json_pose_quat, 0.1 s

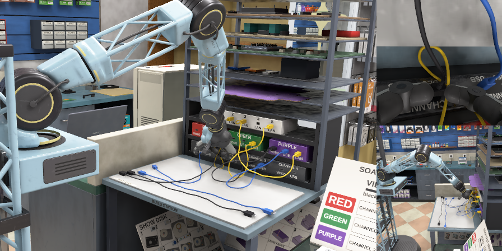R 921 114 58, 56 31 -77, -23 95 21, 13, tips 0 -19 158, 30 95 176, 0 17 161, -30 96 176. Base. Camera -443 -999 579, 71 67 -23, 69 -72 3
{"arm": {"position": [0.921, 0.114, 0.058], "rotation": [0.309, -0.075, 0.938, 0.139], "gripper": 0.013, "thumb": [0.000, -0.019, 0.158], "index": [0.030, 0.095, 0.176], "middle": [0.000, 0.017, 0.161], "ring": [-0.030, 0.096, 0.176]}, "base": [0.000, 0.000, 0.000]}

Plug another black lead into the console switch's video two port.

{"arm": {"position": [0.932, 0.115, 0.056], "rotation": [0.304, -0.070, 0.940, 0.138], "gripper": 0.000, "thumb": [0.000, -0.001, 0.147], "middle": [0.000, -0.011, 0.142]}}
